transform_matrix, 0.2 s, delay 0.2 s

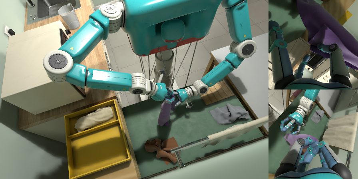R 378 -103 1066, 13 67 -73, 99 -9 10, 0, tips 0 -1 117, -17 0 78, 0 10 122, 11 0 101. L 317 -97 861, 5 -98 -18, 99 2 16, 34, tips 0 24 123, 96 0 109, 0 -24 123, -96 0 109. Base. Camera 670 -264 1773, -48 0 -88, 25 96 -14
right matrix: 0.002 0.991 0.134 0.378 0.738 -0.092 0.669 -0.103 0.675 0.098 -0.731 1.066; gripper: 0.000; thumb: 0.000 -0.001 0.117; index: -0.017 0.000 0.078; middle: 0.000 0.010 0.122; ring: 0.011 0.000 0.101
left matrix: 0.149 0.988 0.050 0.317 0.189 0.021 -0.982 -0.097 -0.971 0.155 -0.184 0.861; gripper: 0.034; thumb: 0.000 0.024 0.123; index: 0.096 0.000 0.109; middle: 0.000 -0.024 0.123; ring: -0.096 0.000 0.109
base: 0.000 0.000 0.000

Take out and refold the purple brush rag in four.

right thumb: 0.000 0.004 0.113; index: -0.017 0.000 0.079; middle: 0.000 -0.001 0.117; ring: 0.014 0.000 0.098
left matrix: 0.119 0.975 0.186 0.317 0.209 0.159 -0.965 -0.101 -0.971 0.153 -0.185 0.861; gripper: 0.022; thumb: 0.000 0.016 0.123; index: 0.097 0.000 0.108; middle: 0.000 -0.018 0.123; ring: -0.097 0.000 0.109
